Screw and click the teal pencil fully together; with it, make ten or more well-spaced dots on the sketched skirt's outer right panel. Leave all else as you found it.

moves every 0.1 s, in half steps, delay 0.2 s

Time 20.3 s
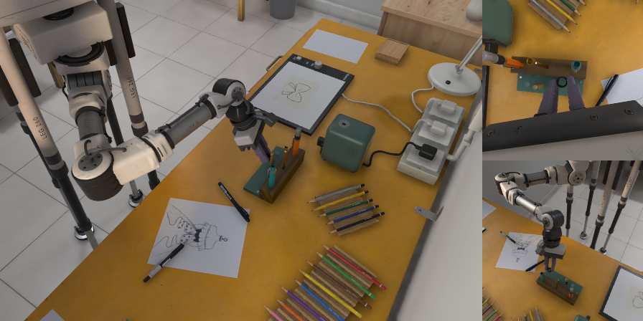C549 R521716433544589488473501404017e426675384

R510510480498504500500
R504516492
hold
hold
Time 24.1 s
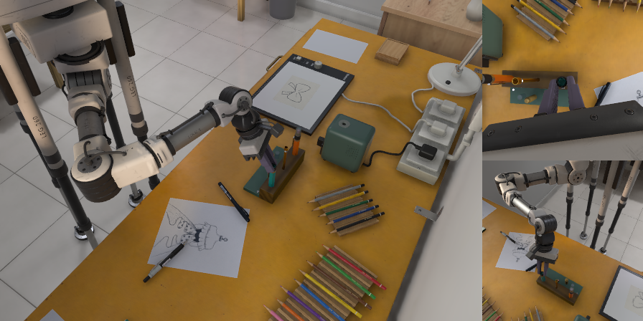C549 R524719426543589486468500405022e425677383

R500492500
R500488500
R500488500
R500488500
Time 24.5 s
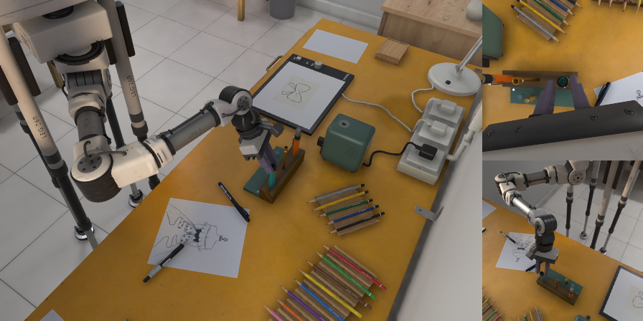C549 R524719426543589486468500405027e425677383

R500488500
R500490500
R504494498
R510498496
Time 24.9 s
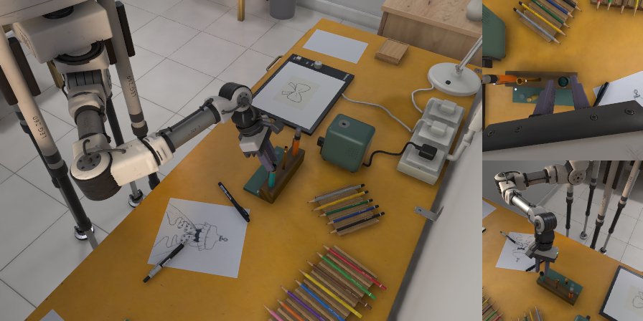C549 R524716426543589486468500405027e426676383

R512500496
R512500498
R510500498
hold
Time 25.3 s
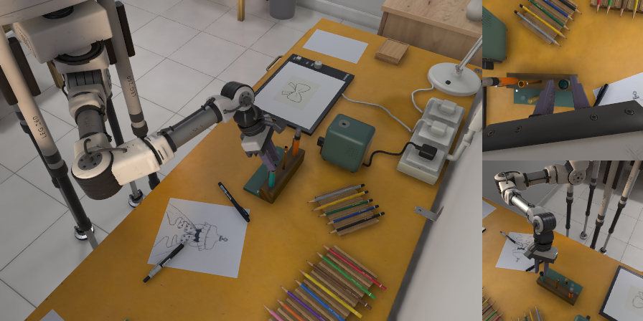C549 R526715425543589486468500405027e426675384

hold
R498500500500500500486
hold
hold
hold
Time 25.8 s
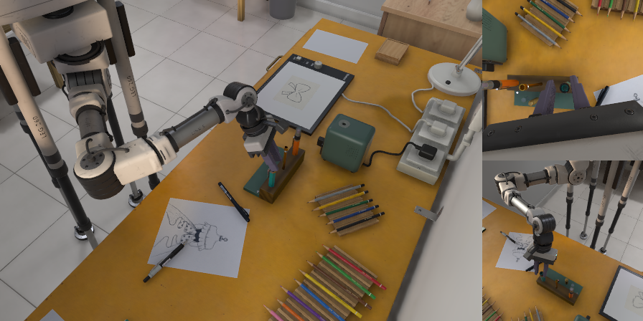C549 R527715425543589486468500405027e427675384

hold
hold
hold
R500506500
R500510500
